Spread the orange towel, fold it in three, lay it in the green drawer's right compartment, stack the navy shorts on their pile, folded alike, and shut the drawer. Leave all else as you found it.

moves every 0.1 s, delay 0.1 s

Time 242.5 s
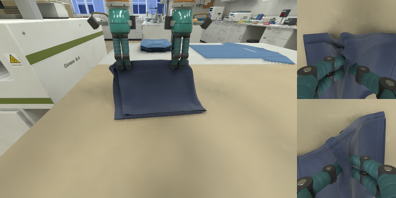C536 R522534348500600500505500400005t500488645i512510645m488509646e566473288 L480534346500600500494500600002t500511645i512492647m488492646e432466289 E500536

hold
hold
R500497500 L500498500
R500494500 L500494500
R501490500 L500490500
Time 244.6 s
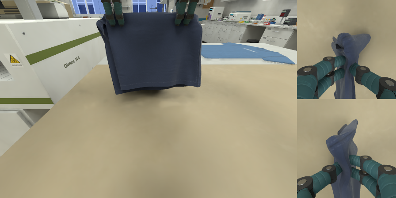C536 R521501344500600500504500400005t500488645i512510645m488509646e568456288 L479502342500600500496500600002t500511645i512492647m488492646e428450286 E500536

R499486486500502500500 L498486487499502500500
R499488486 L499488487
R500490486 L500490487500501500500
R500491484 L499491486
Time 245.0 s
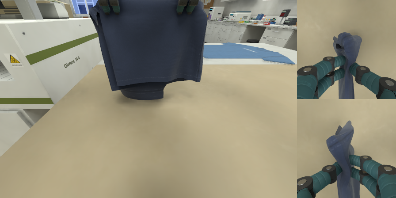C536 R520496338500600500502500400005t500488645i512510645m488509646e572453287 L478496336500600500498500600002t500511645i512492647m488492646e424446285 E500536

R500492482499501500500 L499492484
R499493481 L499493483
R500494481 L499494482499501500500
R500495483e511495496 L500495484
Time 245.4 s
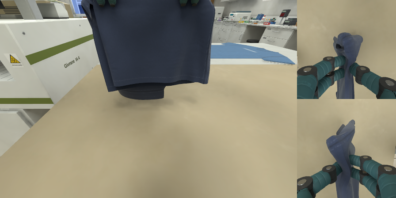C536 R520493330500600500501500400005t500488645i512510645m488509646e577452286 L478493329500600500499500600002t500511645i512492647m488492646e420444283 E500536

R501497486500501500500 L500497487
R501498489 L500498490500500500500
R500499492 L500499493
hold
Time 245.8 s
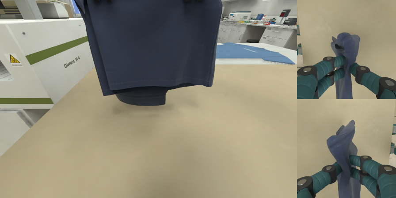C536 R520491324500600500500500400005t500488645i512510645m488509646e581451284 L478491324500600500500500600002t500511645i512492647m488492646e416443282 E500536

L499500499
hold
hold
hold
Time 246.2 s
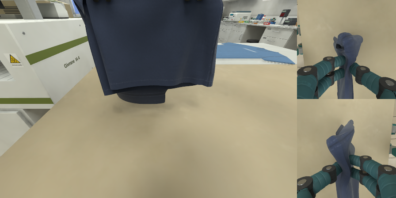C536 R520492323500600500500500400005t500488645i512510645m488509646e581451284 L478491324500600500500500600002t500511645i512492647m488492646e416443282 E500536

B499499500
B495496500
B490492500
B485487500
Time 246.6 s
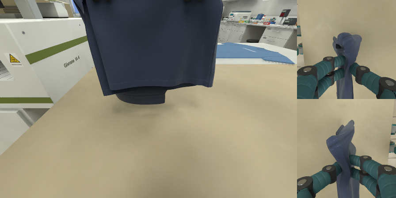C536 R520492323500600500500500400005t500488645i512510645m488509646e581451284 L478492324500600500500500600002t500511645i512492647m488492646e416443281 E500536

B480482501
B476478501
B472475501
B468472500
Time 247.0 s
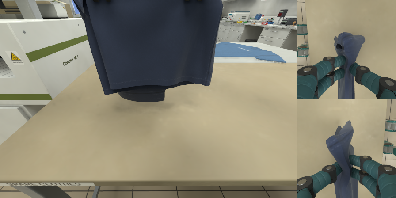C536 R520492323500600500500500400005t500488645i512510645m488509646e581451284 L478491324500600500500500600002t500511645i512492647m488492646e416443282 E500536

B464469501
B462467501
L501499499 B460465501
B459463501
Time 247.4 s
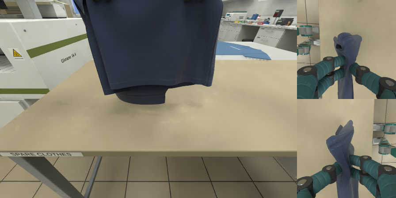C536 R520492323500600500500500400005t500488645i512510645m488509646e579451287 L478491324500600500500500600002t500511645i512492647m488492646e414443284 E500536

B458462501
B457462501
B457463501
B459464501
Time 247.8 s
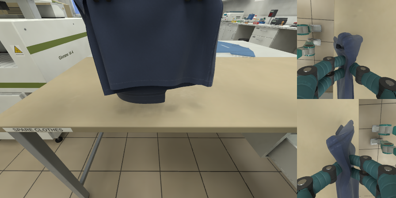C536 R520492323500600500500500400005t500488645i512510645m488509646e579451287 L478491324500600500500500600002t500511645i512492647m488492646e414443284 E500536

B460465501
B462467501
B465469501
B469472501
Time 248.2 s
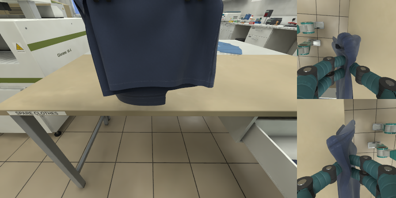C536 R520492323500600500500500400005t500488645i512510645m488509646e579451286 L478491324500600500500500600002t500511645i512492646m488492646e414443284 E500536

B472475501
B476479500
B480483500
B485487500
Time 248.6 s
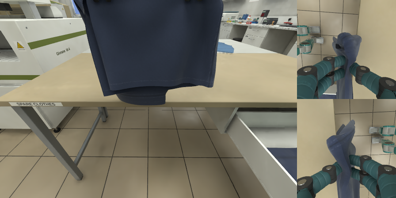C536 R520492323500600500500500400005t500488645i512510645m488509646e580451286 L478491324500600500500500600002t500511645i512492646m488492646e415443283 E500536

B491492500
B496496500
hold
B500498500
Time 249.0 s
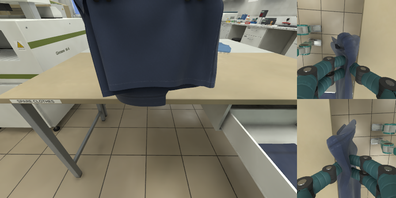C536 R520492323500600500500500400005t500488645i512510645m488509646e581451284 L478491324500600500500500600002t500511645i512492646m488492646e416443282 E500536

B500495500
B499492500
B499489500
B499487500
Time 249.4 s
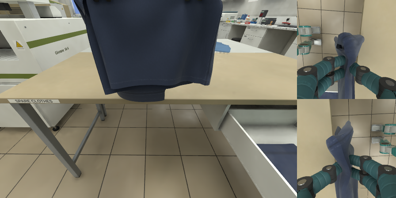C536 R520491323500600500500500400005t500488645i512510645m488509646e580451284 L478491324500600500500500600002t500511645i512492646m488492646e415443282 E500536

B499485501
B499483501
B499481500
B499479500
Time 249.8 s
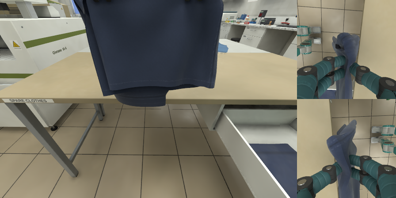C536 R520492323500600500500500400005t500488645i512510645m488509646e580451284 L478491324500600500500500600002t500511645i512492646m488492646e415443282 E500536

B499477500
B499475500
B499473500
B499471500
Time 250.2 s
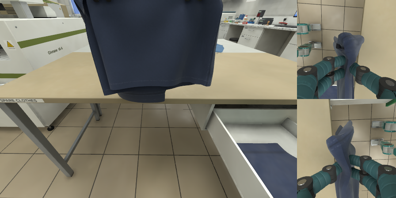C536 R520492323500600500500500400005t500488645i512510645m488509646e580451284 L478491324500600500500500600002t500511645i512492646m488492646e415443282 E500536

B499470500
B499468501
B499467501
B498466500
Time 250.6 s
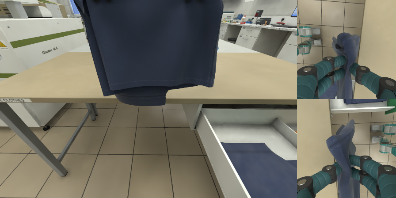C536 R520492323500600500500500400005t500488645i512510645m488509646e581451284 L478491324500600500500500600002t500511645i512492646m488492646e416443282 E500536

B498464500
B499463500
B499462501
B498462501
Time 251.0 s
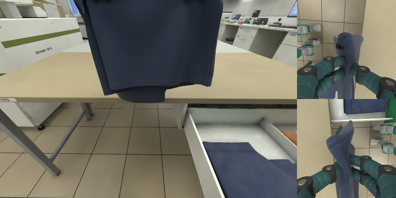C536 R520491323500600500500500400005t500488645i512510645m488509646e579451285 L478491324500600500500500600002t500511645i512492646m488492646e414443282 E500536

B498461500
B498460500
B498460500
B498460501
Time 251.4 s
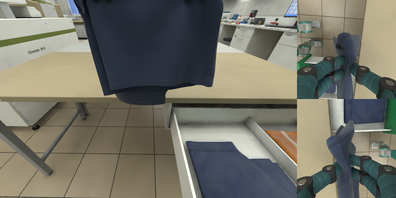C536 R520491323500600500500500400005t500488645i512510645m488509646e579451285 L478491324500600500500500600002t500511645i512492646m488492646e414443282 E500536

B499460501
B499460500
B498461500
B498461500
